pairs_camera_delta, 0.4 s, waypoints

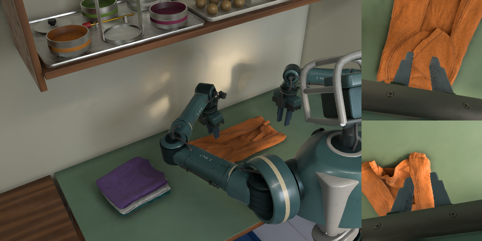R 416 0 1630, -3 85 52, 58 44 -69, 29. L 129 48 1580, 19 72 66, 55 48 -68, 29. Base. Camera 1075, -4 -80 -59

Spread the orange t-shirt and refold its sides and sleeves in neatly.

R: position x=+2 y=+0 z=+1 rotation rx=-1.3 ry=+3.6 rz=+3.9 | L: position x=-7 y=+6 z=-4 rotation rx=+0.1 ry=+2.5 rz=+2.6
